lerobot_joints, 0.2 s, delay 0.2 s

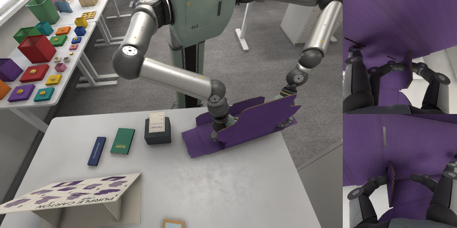R joints 95 31 -113 98 -54 2 62, 551 -85 845, 10 24 -96, -11 97 23, 44, tips 0 -32 129, 23 100 131, 0 30 131, -23 103 129. L joints 86 51 -113 105 -30 -7 -3, 574 147 821, 34 -45 -82, 78 63 -2, 0, tips 0 22 127, 23 -90 140, 0 5 123, -23 -88 141. Torso joints 713. Base. Camera 844 -374 1566, -57 11 -81, 33 94 -11
{"right_j1.pos": 95.2, "right_j2.pos": 30.7, "right_j3.pos": -113.2, "right_j4.pos": 98.2, "right_j5.pos": -53.8, "right_j6.pos": 1.9, "right_j7.pos": 61.7, "right_grip.pos": 35, "right_thumb_x.pos": 0.0, "right_thumb_y.pos": -32.2, "right_thumb_z.pos": 129.3, "right_index_x.pos": 23.0, "right_index_y.pos": 100.1, "right_index_z.pos": 131.4, "right_middle_x.pos": 0.0, "right_middle_y.pos": 29.8, "right_middle_z.pos": 130.6, "right_ring_x.pos": -23.0, "right_ring_y.pos": 102.7, "right_ring_z.pos": 128.8, "left_j1.pos": 85.7, "left_j2.pos": 50.9, "left_j3.pos": -113.1, "left_j4.pos": 104.8, "left_j5.pos": -30.0, "left_j6.pos": -7.3, "left_j7.pos": -3.2, "left_grip.pos": 0, "left_thumb_x.pos": 0.0, "left_thumb_y.pos": 22.5, "left_thumb_z.pos": 126.8, "left_index_x.pos": 23.0, "left_index_y.pos": -89.7, "left_index_z.pos": 139.6, "left_middle_x.pos": 0.0, "left_middle_y.pos": 5.3, "left_middle_z.pos": 123.1, "left_ring_x.pos": -23.0, "left_ring_y.pos": -88.1, "left_ring_z.pos": 140.6, "t1.pos": 713.5, "forward.pos": 0.0, "left.pos": 0.0, "turn_left.pos": 0.0}

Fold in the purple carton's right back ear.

{"right_j1.pos": 94.5, "right_j2.pos": 37.2, "right_j3.pos": -109.4, "right_j4.pos": 99.7, "right_j5.pos": -54.2, "right_j6.pos": 8.4, "right_j7.pos": 66.7, "right_grip.pos": 34, "right_thumb_x.pos": 0.0, "right_thumb_y.pos": -31.2, "right_thumb_z.pos": 129.0, "right_index_x.pos": 23.0, "right_index_y.pos": 103.1, "right_index_z.pos": 128.5, "right_middle_x.pos": 0.0, "right_middle_y.pos": 29.7, "right_middle_z.pos": 130.3, "right_ring_x.pos": -23.0, "right_ring_y.pos": 102.7, "right_ring_z.pos": 128.7, "left_j1.pos": 84.4, "left_j2.pos": 49.9, "left_j3.pos": -113.7, "left_j4.pos": 104.1, "left_j5.pos": -29.1, "left_j6.pos": -8.9, "left_j7.pos": -3.8, "left_grip.pos": 0, "left_thumb_x.pos": 0.0, "left_thumb_y.pos": 7.1, "left_thumb_z.pos": 120.4, "left_index_x.pos": 23.0, "left_index_y.pos": -88.6, "left_index_z.pos": 140.3, "left_middle_x.pos": 0.0, "left_middle_y.pos": 20.7, "left_middle_z.pos": 115.2, "left_ring_x.pos": -23.0, "left_ring_y.pos": -88.6, "left_ring_z.pos": 140.3, "t1.pos": 712.4, "forward.pos": 0.0, "left.pos": 0.1, "turn_left.pos": 0.0}
